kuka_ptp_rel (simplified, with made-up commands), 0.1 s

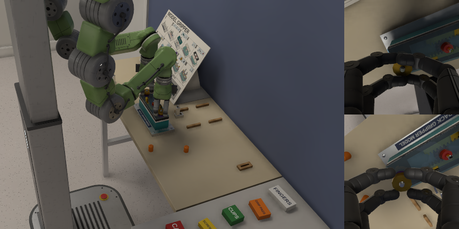R joints -27 -22 26 103 129 137 95, 336 -69 86, 0 0 -100, 49 87 0, 10, tips 19 -15 131, 18 11 129, -18 16 131, -18 -11 129. L joints -24 -29 36 98 132 132 -136, 336 82 86, 1 0 -100, -39 -92 0, 0, tips 19 -1 127, 18 -11 132, -18 2 127, -18 13 132. Torso joints 818. Base. Camera -234 -1213 1050, 38 70 -60, 90 -42 8

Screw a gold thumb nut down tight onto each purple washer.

R: GRIP(22.8)
R: SET_ring({ring_x 0.0, ring_y 0.9, ring_z 0.3})
